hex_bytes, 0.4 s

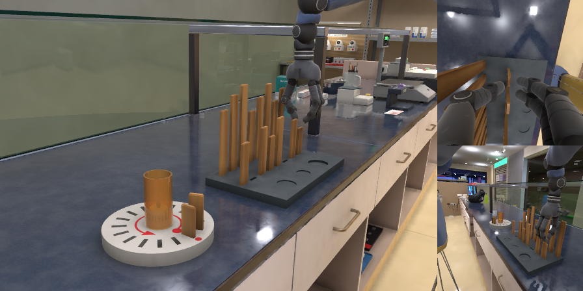R 275 266 1278, 3 100 -4, 82 -5 -58, 22, tips 0 -23 176, 15 22 178, -15 22 178. Base. Camera 423, 0 28 96, 100 -2 0

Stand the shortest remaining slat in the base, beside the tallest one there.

8187FC862800800800DB4800800800800800800800800800800800800
